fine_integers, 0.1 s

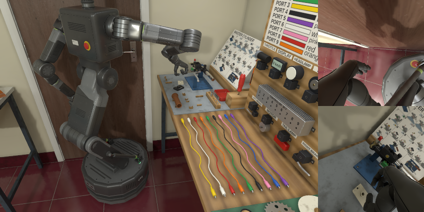R 434 -309 883, 1 0 -100, 84 -55 1, 9, tips 17 30 106, 18 65 108, 6 43 74, -10 40 66, -21 39 60. L -70 258 531, -11 -55 -83, 5 -84 54, 96, tips 15 12 123, 21 -106 124, 4 -106 125, -13 -107 122, -28 -104 102. Base. Camera -740 -973 1484, 68 50 -54, 59 -81 0
43446,-30873,88330,27547,14943,93,932,1749,2955,10623,1785,6453,10763,646,4322,7439,-955,4012,6586,-2094,3868,5961,-7032,25755,53133,25581,255,-1587,9600,1506,1201,12308,2108,-10571,12422,400,-10624,12529,-1252,-10688,12155,-2813,-10440,10220,0,0,0

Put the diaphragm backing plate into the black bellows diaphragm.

43396,-31239,86587,27639,14837,-18,973,1710,2897,10701,1701,6422,10815,639,4342,7382,-960,4014,6561,-2070,3863,5967,-7035,25756,53130,25580,252,-1580,9600,1505,1201,12308,2108,-10565,12424,400,-10618,12530,-1252,-10691,12154,-2813,-10436,10222,0,5,1
